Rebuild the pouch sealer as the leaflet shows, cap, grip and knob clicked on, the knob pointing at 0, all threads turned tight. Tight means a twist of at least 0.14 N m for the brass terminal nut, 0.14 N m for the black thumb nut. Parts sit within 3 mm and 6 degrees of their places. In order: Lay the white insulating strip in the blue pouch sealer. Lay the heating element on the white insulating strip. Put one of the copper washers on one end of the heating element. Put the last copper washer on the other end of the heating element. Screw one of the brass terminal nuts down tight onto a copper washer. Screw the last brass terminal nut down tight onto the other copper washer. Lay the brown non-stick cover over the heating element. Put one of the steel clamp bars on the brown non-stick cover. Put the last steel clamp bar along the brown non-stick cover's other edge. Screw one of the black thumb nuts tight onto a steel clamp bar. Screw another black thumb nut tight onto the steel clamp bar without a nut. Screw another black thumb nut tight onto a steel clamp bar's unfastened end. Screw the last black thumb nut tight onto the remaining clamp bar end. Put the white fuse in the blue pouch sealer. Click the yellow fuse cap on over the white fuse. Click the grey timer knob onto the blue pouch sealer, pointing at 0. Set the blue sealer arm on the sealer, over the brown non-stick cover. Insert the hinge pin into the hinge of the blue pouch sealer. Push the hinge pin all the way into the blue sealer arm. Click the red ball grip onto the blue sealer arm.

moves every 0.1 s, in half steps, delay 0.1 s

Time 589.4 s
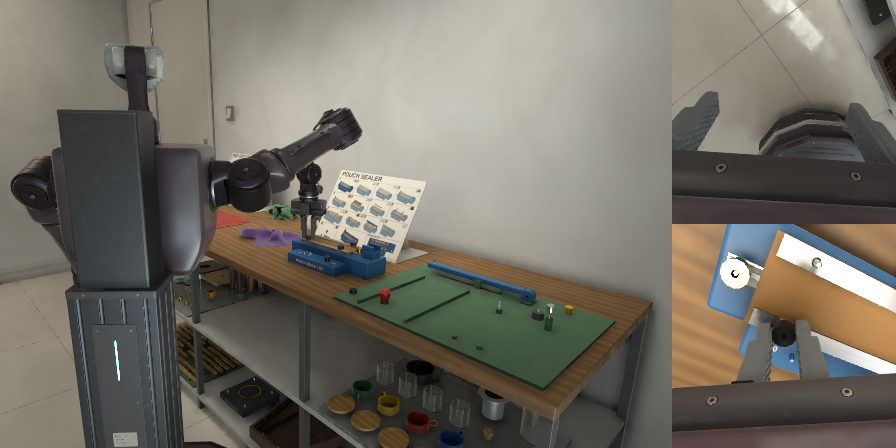C513 R477599615500600500588500453020e502507548 L339649618500600500600500507110e341604531

hold
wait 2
R499502498500500500510
R499502498500500500506
hold
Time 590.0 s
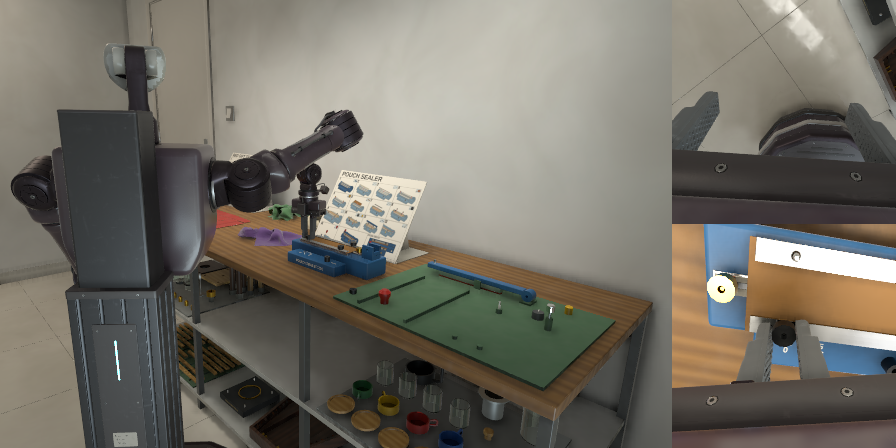C513 R477599615500600500586500449024e502507548 L339649618500600500600500507110e341604531

hold
R498498497502478499500
R498496497502436499500
R499496498500406500500
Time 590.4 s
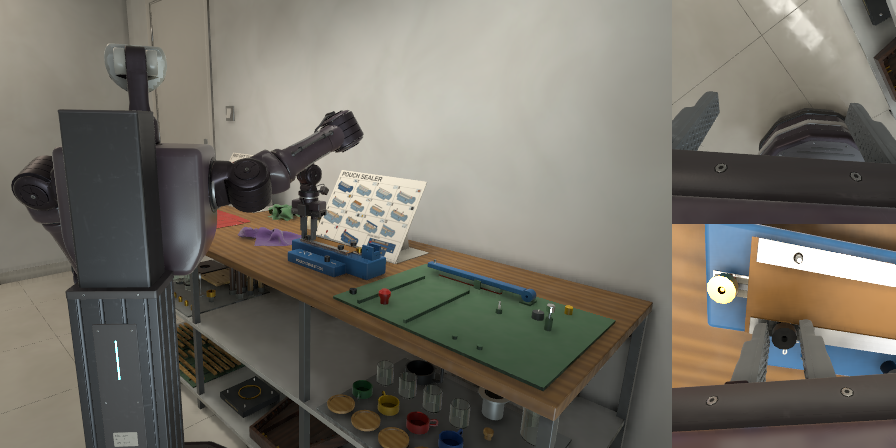C513 R477600615500600500595500469026e502506548 L339649618500600500600500507110e341604531

R499496498500398500500
R499498498500398500500
R499498498500396500500
R498498497500396500500
